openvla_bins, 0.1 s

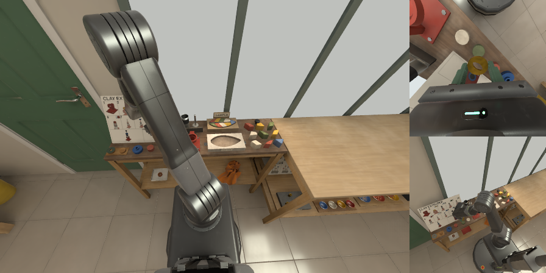R -258 4 796, 0 66 75, -63 58 -51, 48. Base. Camera 717, 0 -66 -75

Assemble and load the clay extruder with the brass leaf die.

148 126 129 128 128 128 81 128 128 128
